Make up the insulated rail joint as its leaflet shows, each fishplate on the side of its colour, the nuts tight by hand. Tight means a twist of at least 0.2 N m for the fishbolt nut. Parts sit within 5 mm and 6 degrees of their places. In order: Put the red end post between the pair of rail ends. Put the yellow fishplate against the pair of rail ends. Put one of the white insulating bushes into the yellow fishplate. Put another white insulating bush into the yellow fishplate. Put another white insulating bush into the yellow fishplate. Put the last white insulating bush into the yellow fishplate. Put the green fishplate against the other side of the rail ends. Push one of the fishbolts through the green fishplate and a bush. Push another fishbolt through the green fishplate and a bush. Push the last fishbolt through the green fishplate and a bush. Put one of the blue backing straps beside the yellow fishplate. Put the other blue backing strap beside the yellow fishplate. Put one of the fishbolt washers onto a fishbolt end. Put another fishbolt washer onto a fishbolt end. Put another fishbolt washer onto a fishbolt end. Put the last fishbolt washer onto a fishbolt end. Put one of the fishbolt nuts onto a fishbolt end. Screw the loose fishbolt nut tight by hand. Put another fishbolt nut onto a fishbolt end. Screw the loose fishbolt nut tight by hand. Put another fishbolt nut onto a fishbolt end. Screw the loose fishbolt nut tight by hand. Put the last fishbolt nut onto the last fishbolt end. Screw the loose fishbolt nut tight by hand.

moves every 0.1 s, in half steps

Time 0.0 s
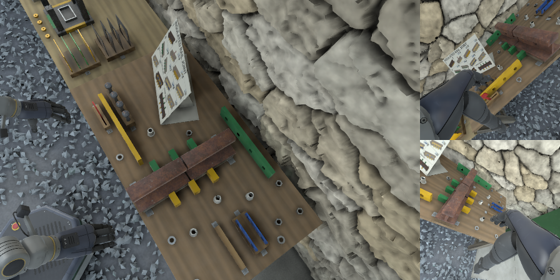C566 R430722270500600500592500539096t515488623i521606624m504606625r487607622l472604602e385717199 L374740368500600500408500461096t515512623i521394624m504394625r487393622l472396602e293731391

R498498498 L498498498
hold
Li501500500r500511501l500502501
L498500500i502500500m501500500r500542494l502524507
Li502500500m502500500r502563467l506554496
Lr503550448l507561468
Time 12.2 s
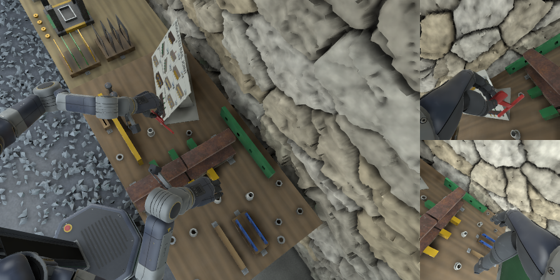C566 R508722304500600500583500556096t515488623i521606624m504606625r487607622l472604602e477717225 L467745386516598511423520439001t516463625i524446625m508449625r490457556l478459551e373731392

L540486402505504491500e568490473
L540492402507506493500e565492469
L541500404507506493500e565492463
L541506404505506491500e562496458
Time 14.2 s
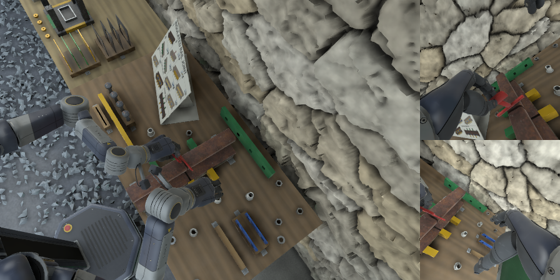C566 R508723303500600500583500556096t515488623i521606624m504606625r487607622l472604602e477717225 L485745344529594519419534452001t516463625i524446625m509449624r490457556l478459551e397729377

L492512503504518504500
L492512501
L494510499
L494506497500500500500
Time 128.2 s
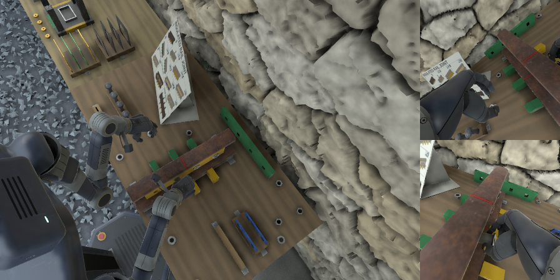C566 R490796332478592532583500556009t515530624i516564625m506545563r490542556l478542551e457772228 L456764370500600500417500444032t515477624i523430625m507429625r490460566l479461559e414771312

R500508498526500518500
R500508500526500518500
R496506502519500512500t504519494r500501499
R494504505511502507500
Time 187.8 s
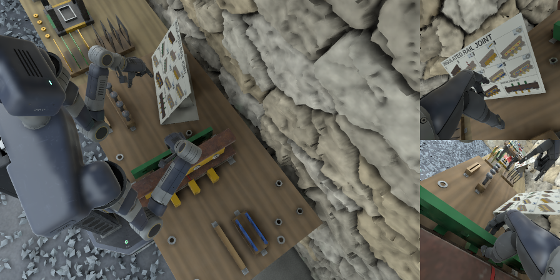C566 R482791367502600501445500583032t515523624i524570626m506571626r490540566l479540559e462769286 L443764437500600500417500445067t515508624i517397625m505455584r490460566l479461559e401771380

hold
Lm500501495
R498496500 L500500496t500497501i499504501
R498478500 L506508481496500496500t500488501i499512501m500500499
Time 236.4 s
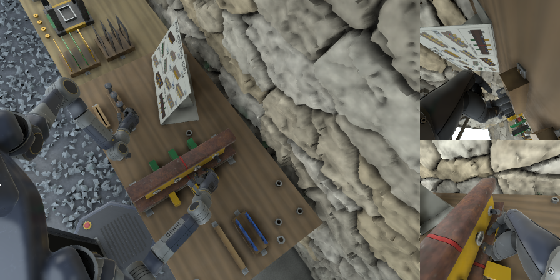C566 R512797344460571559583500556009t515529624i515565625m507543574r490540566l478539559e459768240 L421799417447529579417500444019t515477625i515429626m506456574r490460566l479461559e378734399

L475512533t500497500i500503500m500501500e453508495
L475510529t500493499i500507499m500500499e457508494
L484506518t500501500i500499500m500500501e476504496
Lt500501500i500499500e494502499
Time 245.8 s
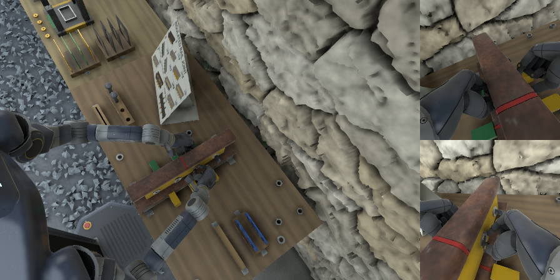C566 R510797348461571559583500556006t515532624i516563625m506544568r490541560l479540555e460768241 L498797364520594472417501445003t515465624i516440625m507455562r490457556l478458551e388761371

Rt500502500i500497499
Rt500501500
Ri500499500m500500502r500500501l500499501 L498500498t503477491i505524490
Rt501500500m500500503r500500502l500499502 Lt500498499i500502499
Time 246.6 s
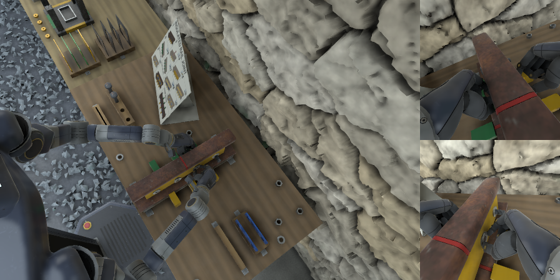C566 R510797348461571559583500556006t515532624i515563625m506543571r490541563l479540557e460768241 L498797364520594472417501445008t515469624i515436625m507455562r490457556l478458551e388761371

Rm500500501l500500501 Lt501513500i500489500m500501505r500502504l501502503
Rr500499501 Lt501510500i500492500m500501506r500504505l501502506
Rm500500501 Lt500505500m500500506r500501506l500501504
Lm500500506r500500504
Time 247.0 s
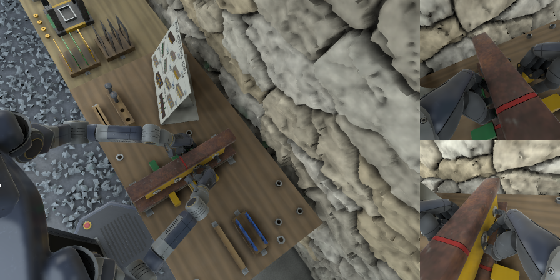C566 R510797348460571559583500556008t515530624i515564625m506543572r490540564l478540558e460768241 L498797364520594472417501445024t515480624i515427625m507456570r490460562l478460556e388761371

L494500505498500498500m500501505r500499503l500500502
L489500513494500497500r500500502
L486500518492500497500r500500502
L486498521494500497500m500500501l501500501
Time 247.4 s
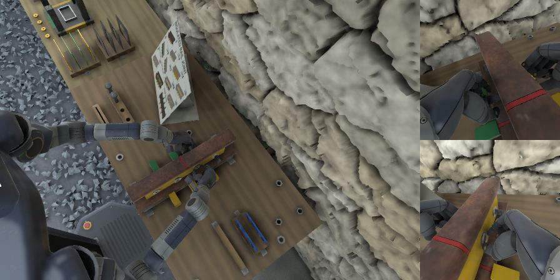C566 R510797348461571559583500556008t515530624i515564625m506543572r490540564l479540558e460768241 L496797367521592468417500445024t515480624i515427625m507457574r490459565l478460558e385762371

L486498521493500495500e482498506
L486498519491500495500l500500501
Rl500500501 L488498517494498497500
Ll500501501
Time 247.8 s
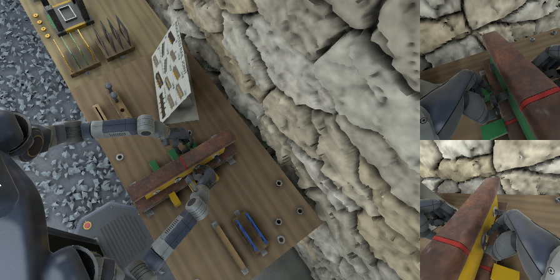C566 R510797348461571559583500556008t515530624i515564625m506543572r490540564l478540558e460768241 L494797371525590464417500444024t515480624i515426625m507457574r490459565l478460559e381762371

hold
hold
Lt500495500i500504500
hold
Li500504500
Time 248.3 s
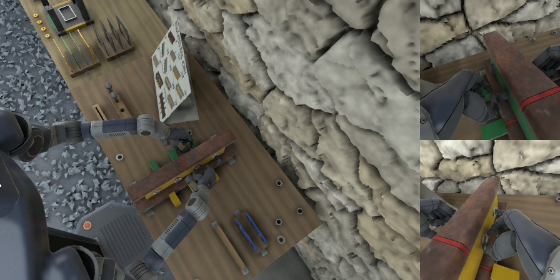C566 R510797348461571559583500556008t515530624i515564625m506543572r490540564l478540559e460768241 L494797371524590464417500444019t515477624i515429625m507457574r490459566l478461560e381762371

Lt500502500i500504500
L498500500i500504500
Li500505500
Li500505500
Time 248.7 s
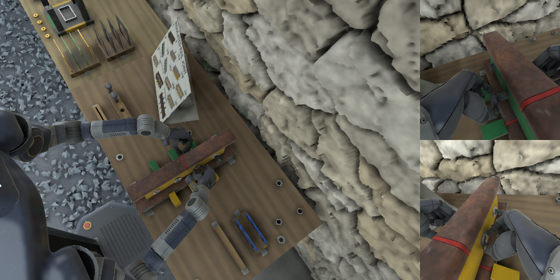C566 R510797348461571559583500556008t515530624i515564625m506543572r490540564l478540559e460768241 L494797371524590464417500444019t515479624i515433625m507457574r490459566l478461560e381762371

Lt500493499i500505498m500500499
Lt501484497i502512496m500500497r500500497l501499498
Lt502477494i503519493
Lt502479495m500500497r500500497l501499497
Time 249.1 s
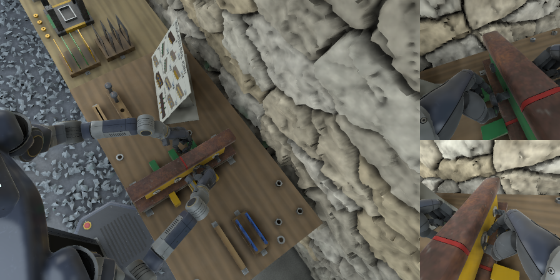C566 R510797348461571559583500556008t515530624i515564625m506543572r490540564l478540559e460768241 L494797371524590464417500444017t515477624i516435625m507457572r490459564l479461558e381762371

Lt502479495i503520494m500500497r500500497
Lm500500497l500500498
Li503520493m500500497r500500497l500500498
hold
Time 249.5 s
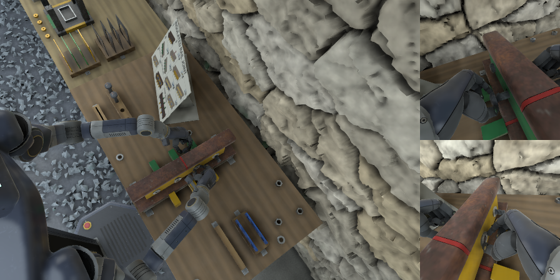C566 R510797348461571559583500556008t515530624i515564625m506543572r490540564l478540559e460768241 L494797371524590464417500444016t515476624i516435625m507457568r490459560l479460555e381762371

L500498496500502498500t502480495m500500497r500499497l500499498
L503496490502502496500
L506496483505500491500m500500497r500499498l500499498
L510496475507500489500
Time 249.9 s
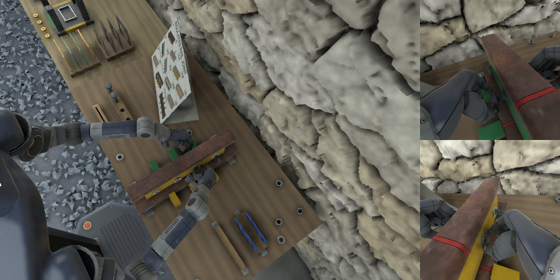C566 R510797348461571559583500556008t515530624i515564625m506543572r490540564l478540559e460768241 L496797369528590466417505444016t515476624i516435625m507457565r490458557l478459553e381763370

L510498477m500499498r499499498l500499498
L507498485496500504500
L504498496491500513500
L504500498486500519500
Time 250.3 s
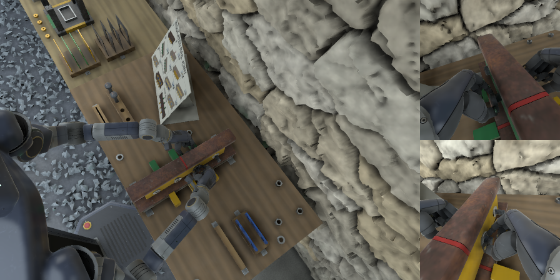C566 R510797348461571559583500556008t514530624i515564625m506543572r490540564l478540559e460768241 L497797367524590463417499444016t514476624i516435625m507456563r490458556l478458551e384762370

L504500498484500524500
L504498498484500524500
L504498498482500524500
L504500498482500524500
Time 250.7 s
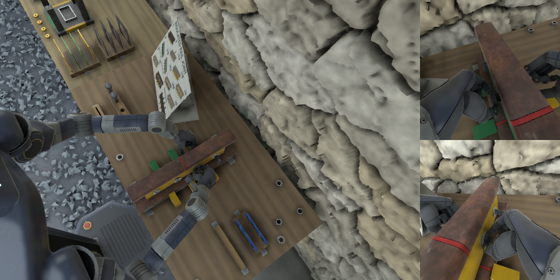C566 R510797348461571559583500556008t514530624i515564625m506543572r490540564l478540559e460768241 L498797367510588454419480445016t515476624i516435625m507456563r490458556l478458551e392756377

L504500500484502522500e543466526
L502500500484502524500
L500500498490500517500
L498498496500500502500t503479494i502519494m500499499r500499500
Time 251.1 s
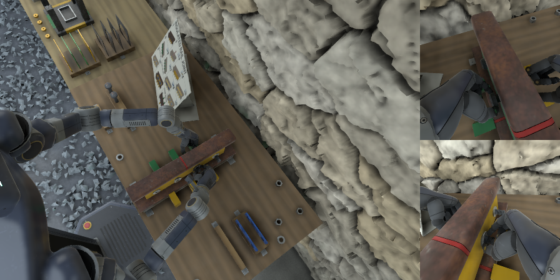C566 R510797348460571559583500556008t514530624i515563625m506543572r490540564l478540559e460768241 L498797367496583445423462448017t514477624i516436625m507456563r490458556l478458551e401750381

L493498495507500487500
L493498495512500481500
L493498493514500479500
L497498490512500481500
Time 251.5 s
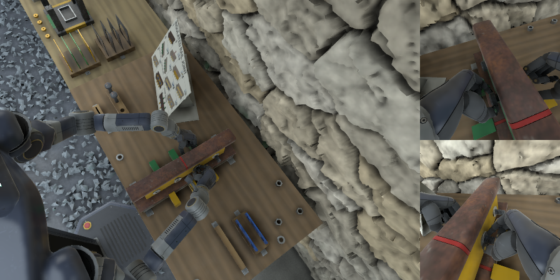C566 R510797348461571559583500556008t514530624i515564625m506543572r490540564l478540559e460768241 L498797366508588452419478446016t515476624i515434625m507455562r490457556l478458551e394755378

L501498490509500487500
L503498490505500493500
L501498492
hold
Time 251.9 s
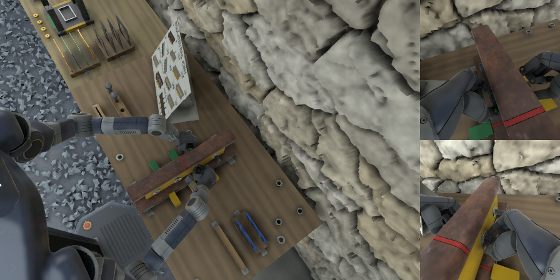C566 R510797348461571559583500556008t514530624i515564625m506543572r490540564l478540559e460768241 L499797365511589455418483445016t515476624i515434625m507455562r490457556l478458551e393757376

hold
Lt503484496i503517495
Lt501494499i501507499
Lt500501500i500499500
Lt500502500i500498500
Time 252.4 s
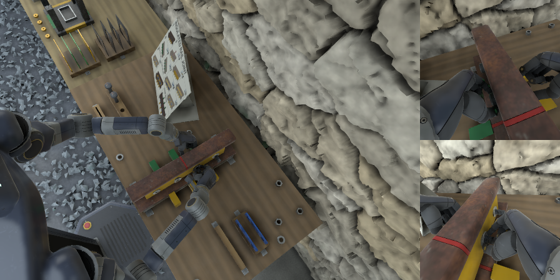C566 R510797348461571559583500556008t514530624i515564625m506543572r490540564l478540559e460768241 L499797364511589455418483445019t515477624i515432626m507455562r490457556l478458551e392757376

Lt500503500i500497500
Lt500504500i500497500
Lt500505500i500494499m500501505r500500503l500500502
Li500494499m500502507r500500504l501502505
Li500494499m500501508r500502507l501503504
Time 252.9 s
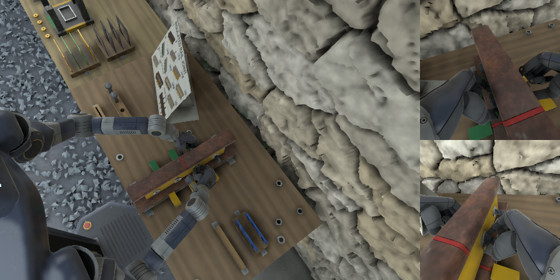C566 R510797348461571559583500556008t514530624i515564625m506543572r490540564l478540559e460768241 L499797364512589455418483445026t514482624i515426625m507456567r490457558l478459553e393757376

Li500499500m500500506r500501503l501502504
Lt501499500m499500505r500502506l500501504
L493498507t501492499i500506500r500501503
L487496515t501484498i501513498m500500498r500501500l500499500
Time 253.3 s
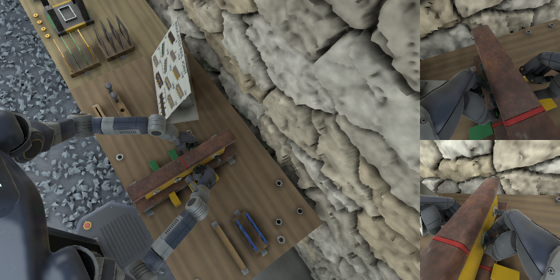C566 R510797348460571559583500556008t514530624i515564625m506543572r490540564l478540559e460768241 L499797365511589455418483445024t515480624i515426625m506456574r490459565l478461559e392757376

L484496522t502478496i502519496m500500497r500500497l501499497
L484496520t500506501i500496501m500500501r500500501l501500501
L489498511i499489502m500500502l500500502
Lm500500502r500500502l500500502
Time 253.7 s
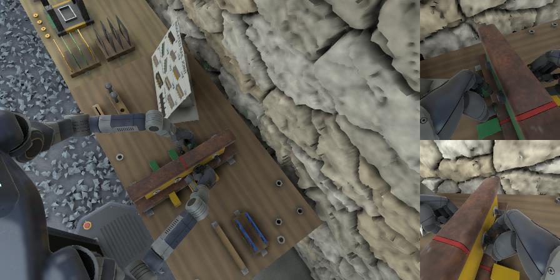C566 R510797348461571559583500556008t514530624i515564625m506543572r490540564l478540559e460768241 L496796369512589455418483445017t515475624i516430625m506457573r490460565l479461559e390757377

Lm500500501r500500501l500500501
Lm500500501
R498498498 L496498502t500497500i500502500
R505490485 L487488513t500492500i500504500e493492513
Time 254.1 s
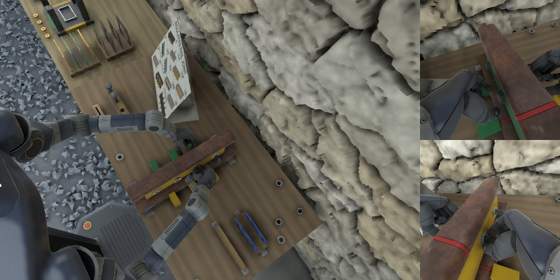C566 R510797348460571559583500556008t514530624i515564625m506543572r490540564l478540559e460768241 L496796369511589455418483445024t515480624i515426625m506457574r490460566l478461560e390757377

R511482471 L475478527504500502500t500497500i500501500
R488478459t501499500i500501500m500500502r500500502l501499501 L450482541519502510500t500495499i500504499
R451476455 L428494547536504521500t500502500i499500500
R427494451t500499500 L419498550543504526500
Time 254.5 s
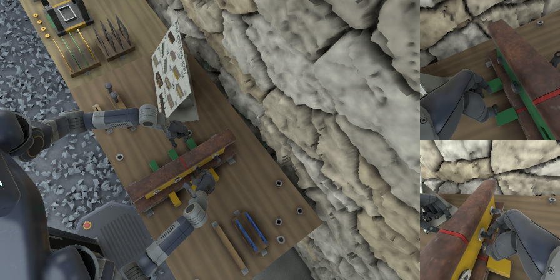C566 R506793340461571559583500556010t515529624i515565625m506543574r490540566l479539560e451770239 L486794378504595468419485444017t515475624i515430625m506457574r490460566l478461560e384756380

R421516450 L417502550545506528500e472488517
R434520458500500500500 L417504550547506528500e470488517
R451516471 L419506550547504528500e467492513
R474512482 L419508550547504528500e467492509
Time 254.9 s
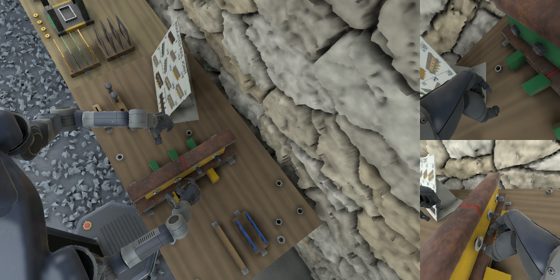C566 R492796331461571559583499555010t515529624i515565625m506543574r490540566l479539560e425772245 L467795391484599503420489442020t515477624i515428625m506457574r490460566l478461560e376755382

R491504493 L419508550547504528500e463492508
L419508550545504528500e463490508
L419508550545504528500e461488508
L419508550545506528500e459484510
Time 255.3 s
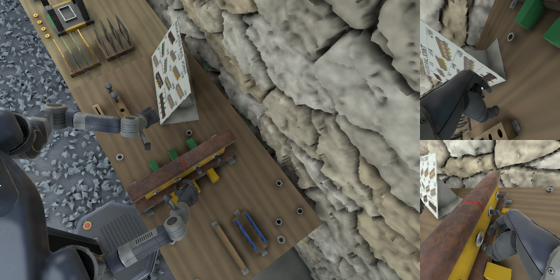C566 R491797330461571559583500556010t515529624i515565625m506543574r490540566l479539560e423772246 L448796404466587537420493441020t515477624i515428625m506457574r490460566l478461560e367752384

L417510550545506528500e459480512
L417510550547504528500e463476514
L417512550547504528500
L417512552545504528500
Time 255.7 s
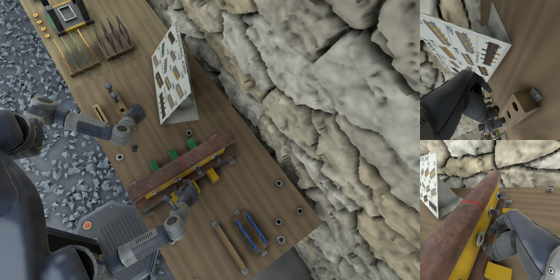C566 R491797330461571559583500556010t515529624i515565625m506543574r490540566l479539560e424772246 L429798417452560565418497442020t515477624i515428625m506457574r490460566l478461560e358747387

L419512550545504526500
L434510541536504521500
L451506529526502516500
L473502515515500509500
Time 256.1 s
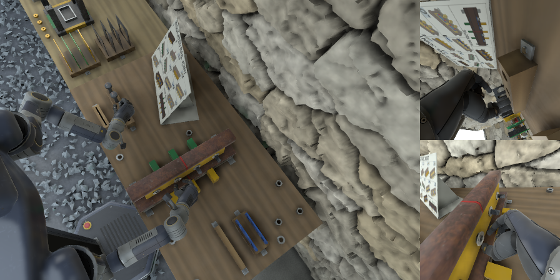C566 R491797331461571559583500556010t515529624i515565625m506543574r490540566l479539560e424772246 L415799427447532579417500444020t515477624i515428625m506457574r490460566l478461560e353743388

hold
hold
hold
hold
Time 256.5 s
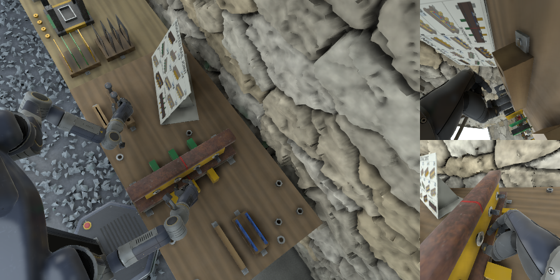C566 R491797330461571559583500556010t515529624i515565625m506543574r490540566l479539560e424772246 L414799428447529579417500444020t515477624i515428625m506457574r490460566l478461560e353743388

hold
L487504513t500499500
L476510526t500494499i501506499m500500499r500500499l501500499
L473512533t500497500i500503500m500500501r500500501l501500500
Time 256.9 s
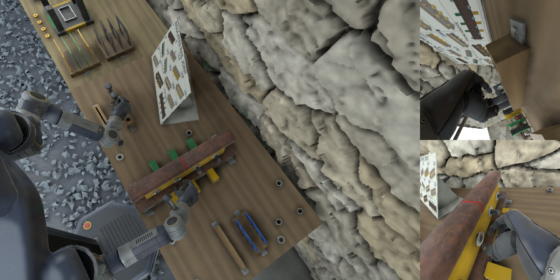C566 R491797330461571559583500556010t515529624i515565625m506543574r490540566l479539560e424772246 L411801432447529579417500444016t515474624i515431625m506457573r490460565l479461559e352742389

L477512530t500496499i500504499m500499500r500501500
L486506518t501489498i501510498m500500498r500500498l500500498
Lt500499500i500501500m500500501r500500499l500501500
Lt501494499i501507499m500500499r500499499l500500499
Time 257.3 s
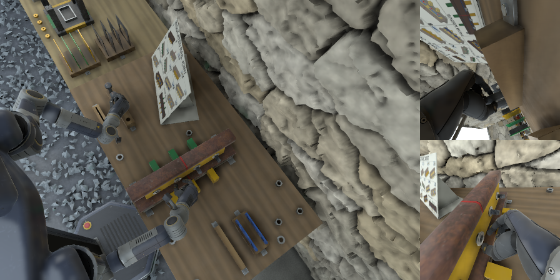C566 R491797331461571559583500556010t515529624i515565625m506543574r490540566l479539560e424772246 L408802436447529579417500444006t516468623i516437624m506457573r490460565l479461558e350741389

Lt499506502i499496502m500500502r500500502l500500501
Li499497501
Li499495501m500500501r500500501l500500501
Lt500498500i500501500
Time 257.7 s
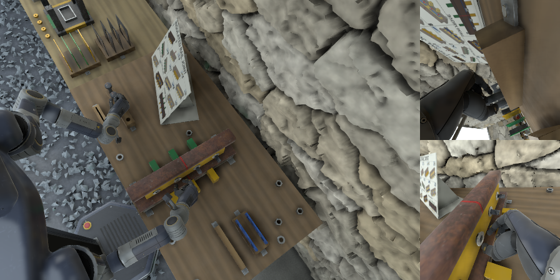C566 R491797331461571559583500556010t515529624i515565625m506543574r490540566l479539560e424772246 L408802436447529579417500444014t515473625i515433625m506457574r490460566l479461559e350741389

Lt500493500i500505500
hold
Lt500494500i500505500
Li501505500
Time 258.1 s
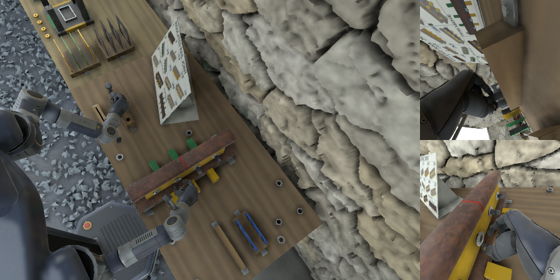C566 R491797331461571559583500556010t515529624i515565625m506543574r490540566l479539560e424772246 L408802435447529579417500444005t515467625i515437626m506457574r490460566l478461559e350741389

Lt501489496i502511496m500500499r500500499
Lt503473488i505526488m500500497r500500497l501500498
Lt506460478i508538478
Lt506459476i508538477m500500497r500500497l501500497
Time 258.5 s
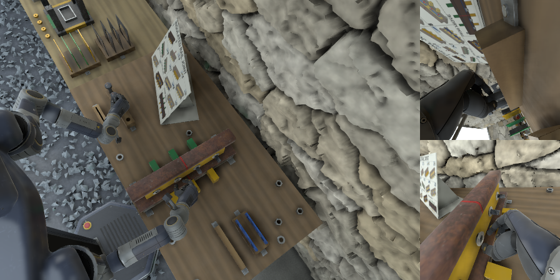C566 R491797331461571559583500556010t515529624i515565625m506543574r490540566l479539560e424772246 L408802436447529579417500444002t515464624i516440625m507456572r490460563l479461558e350741389

Lt506460477m500500497r500500497
Lm500500497r500500497l501500497
Li508539477m500500497r500500497
Lt505462478m500500497r500500497l500500498
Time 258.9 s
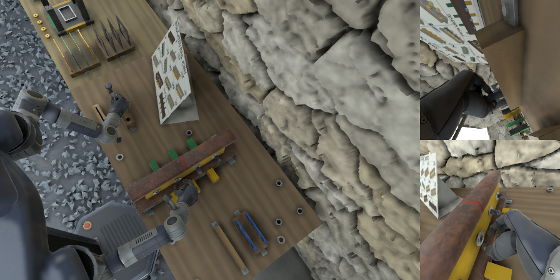C566 R491797331461571559583500556010t515529624i515565625m506543574r490540566l479539560e424772246 L408802436447529579417500444001t515463623i516439625m507456568r490460560l479461555e350741389

Li508540476m500500497l500500498
hold
Lt506462478m500500497r500499498l500499498
L500498496
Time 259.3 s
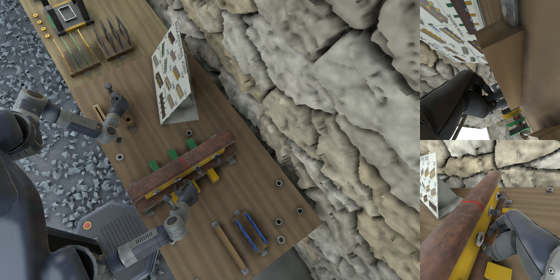C566 R491797331461571559583500556010t515529624i515565625m506543574r490540566l479539560e424772246 L408802436447529579417500444001t515463623i516439625m507456565r491460558l479461553e350741389

hold
Lm500499499r499499499l500499499
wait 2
L502484498t506462479r500498499l500499500
L502468498e495482511
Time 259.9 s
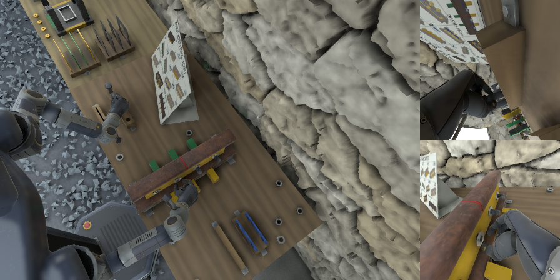C566 R491797331461571559583500556010t515529624i515565625m506543574r490540566l479539560e424772246 L408801435447530579417500444001t515463623i516439625m507455563r490458556l478459551e350740389

L500448498
L501436494500500500500
L514438479493500495500
L530446461487500489500
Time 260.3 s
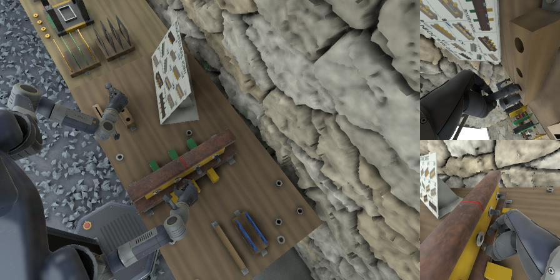C566 R491797331461571559583500556010t515529624i515565625m506543574r490540566l479539560e424771246 L410789434447532579417500444001t516463624i516439625m507455563r490457556l478458551e347735391

L548460441478500484500
L561472428472500481500
L567478421470500479500e534530495
L567478421470500479500
